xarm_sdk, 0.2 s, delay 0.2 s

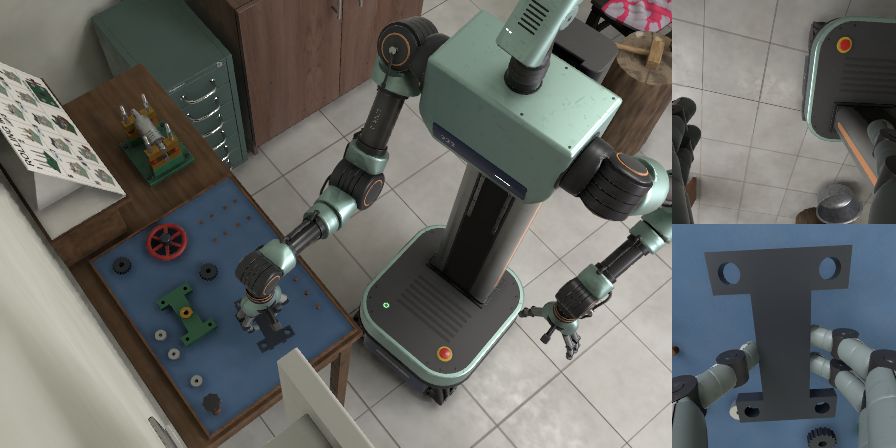R 572 -186 872, 3 -1 -100, 96 -28 3, 32, tips 0 -25 145, 12 24 146, -12 24 146. L 93 311 713, 0 0 -100, 0 -100 0, 126, tips 0 75 145, 12 -74 147, -12 -74 147. Base. Camera 915 297 2446, -35 -29 -89, -67 74 2
right.set_servo_cartesian([572.4, -186.1, 872.4, 178.5, 0.0, 73.5])
right.set_gripper_position(215)
right.move_thumb(0.0, -24.8, 144.5)
right.move_index(11.5, 24.2, 146.3)
right.move_middle(-11.5, 24.1, 146.0)
left.set_servo_cartesian([92.9, 311.3, 713.4, 179.9, 0.1, 0.0])
left.set_gripper_position(850)
left.move_thumb(0.0, 75.1, 145.4)
left.move_index(11.5, -74.1, 146.5)
left.move_middle(-11.5, -74.1, 146.5)
base.move(0.0, 0.0, 0.0)

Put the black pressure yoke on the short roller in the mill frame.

right.set_servo_cartesian([553.1, -290.3, 916.5, 178.5, -0.1, 74.9])
right.set_gripper_position(114)
right.move_thumb(0.0, -0.7, 135.0)
right.move_index(11.5, 4.5, 139.8)
right.move_middle(-11.5, 3.4, 139.0)
left.set_servo_cartesian([92.5, 310.4, 713.8, 179.9, 0.1, 0.0])
base.move(0.0, -0.1, 0.0)
